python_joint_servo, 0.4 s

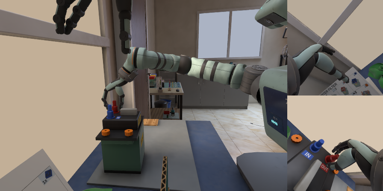R joints 105 52 -71 86 97 -93 87, 640 -117 233, 0 0 -100, 100 0 0, 36, tips 13 15 104, 20 64 105, 5 63 106. L joints 145 86 -94 108 -120 84 -149, 538 240 445, 34 0 -94, -94 0 -34, 81, tips 13 10 103, 18 -89 104, 3 -90 105. Torso joints 181. Base. Camera 426 501 413, 15 -96 -22, -99 -15 -4
right.servo_j([1.825, 0.912, -1.234, 1.507, 1.693, -1.615, 1.519])
right.gripper.move(0.036)
right.move_thumb(0.013, 0.015, 0.104)
right.move_index(0.020, 0.064, 0.105)
right.move_middle(0.005, 0.063, 0.106)
left.servo_j([2.527, 1.506, -1.640, 1.885, -2.098, 1.466, -2.602])
left.gripper.move(0.081)
left.move_thumb(0.013, 0.010, 0.103)
left.move_index(0.018, -0.089, 0.104)
left.move_middle(0.003, -0.090, 0.105)
torso.move(0.181)
base.move(0.000, 0.000, 0.000)

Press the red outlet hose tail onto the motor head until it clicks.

right.servo_j([1.838, 0.914, -1.231, 1.502, 1.711, -1.628, 1.516])
right.gripper.move(0.037)
right.move_thumb(0.013, 0.014, 0.104)
right.move_middle(0.005, 0.063, 0.105)
